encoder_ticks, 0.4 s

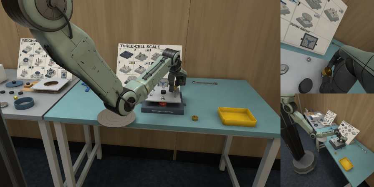R joints -18 29 83 6 -74 -8, 725 249 926, 4 2 -100, 90 44 4, 12, tips 23 34 128, 23 77 130, 8 52 83, -14 48 74. Torso joints 675. Base. Camera 19 -536 1405, 47 77 -44, 86 -52 0
1845,2381,2997,2111,1212,1955,12,23,34,128,23,77,130,8,52,83,-14,48,74,675,0,0,2048

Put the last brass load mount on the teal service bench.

1845,2392,3020,2110,1178,1959,0,23,40,126,24,68,127,8,52,77,-14,50,69,675,0,0,2048
